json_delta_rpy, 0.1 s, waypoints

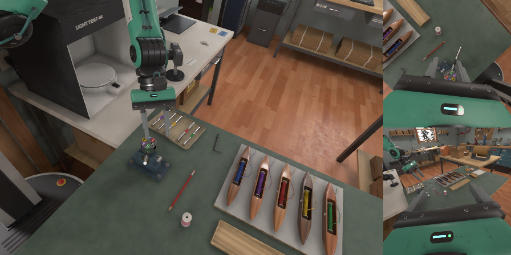R 518 -88 371, 50 85 -17, 87 -48 12, 110. L 508 338 229, 39 -32 -86, -70 -71 -6, 44. Camera 766 24 697, -30 61 -73, 83 55 12

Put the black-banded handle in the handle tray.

{"right": {"position": {"x": 0.6, "y": 1.0, "z": -0.2}, "rotation": {"roll": 0.0, "pitch": -0.1, "yaw": 0.0}}, "left": {"position": {"x": -8.0, "y": -4.8, "z": -7.3}, "rotation": {"roll": 2.7, "pitch": 4.1, "yaw": -2.7}}}
